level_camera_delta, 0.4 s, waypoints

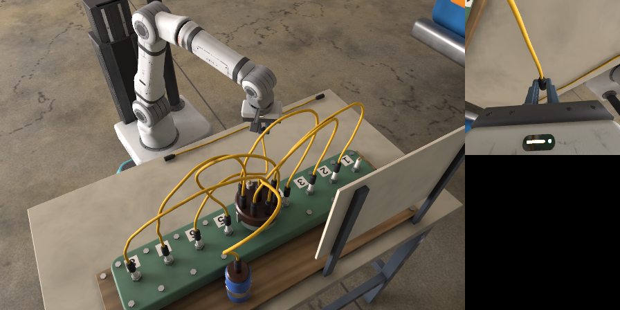R 74 783 779, 10 97 21, -98 6 18, 14. Base. Camera 867, -2 76 65, 100 3 0

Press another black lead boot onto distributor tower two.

R492445417449487500486 B500500500
